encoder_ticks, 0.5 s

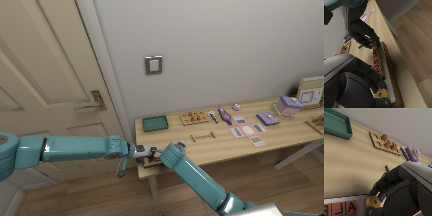R joints 7 6 -36 103 -29 -95 77, 390 -154 45, 1 0 -100, 70 -71 0, 18, tips 14 31 123, 24 64 125, 6 64 124. L joints 73 23 -117 90 60 -20 11, 390 9 45, 0 -1 -100, -27 96 -1, 16, tips 16 -32 124, 24 -62 125, 7 -64 125. Torso joints 428. Base. Head -11 44. Camera 114 -16 668, 70 -14 -70, -20 -98 0
2125,2122,1637,3219,1716,964,2928,18,14,31,123,24,64,125,6,64,124,2880,2307,718,3077,2733,1818,2172,16,16,-32,124,24,-62,125,7,-64,125,428,0,0,2048,1920,2554

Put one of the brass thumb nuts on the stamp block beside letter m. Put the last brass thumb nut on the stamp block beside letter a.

2132,2295,1579,3307,1902,1131,2748,25,14,27,123,24,68,125,6,68,124,2672,2345,954,3168,2319,1527,2598,24,16,-26,124,24,-67,125,7,-69,125,429,0,0,2048,1921,2554
